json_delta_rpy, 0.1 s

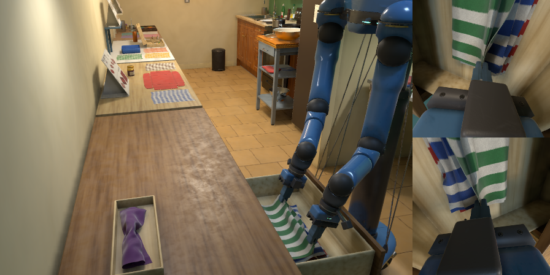R 450 205 716, 35 0 -94, 94 0 35, 3. L 449 451 716, 34 0 -94, -94 0 -34, 3. Base. Camera 980 1286 1540, -18 -89 -42, -98 21 -2

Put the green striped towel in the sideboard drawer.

{"right": {"position": {"x": -4.7, "y": 0.2, "z": -3.2}, "rotation": {"roll": -0.1, "pitch": 0.2, "yaw": 0.0}, "grip": 0.00}, "left": {"position": {"x": -5.0, "y": 0.2, "z": -3.4}, "grip": 0.00}}
